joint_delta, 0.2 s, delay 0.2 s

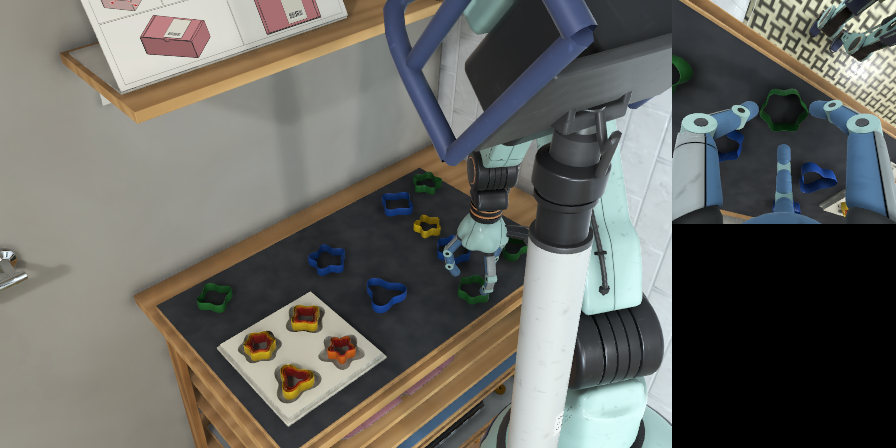R joints 29 24 127 6 25 -126, 328 -189 925, 0 0 -100, -2 100 0, 66, tips 0 -41 146, 36 20 147, -36 20 146. Torso joints 312. Base. Camera -254 628 1823, 62 -49 -62, -64 -77 -3

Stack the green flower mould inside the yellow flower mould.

R499521499505480494501t500500500i500500500m500500500 B500500500
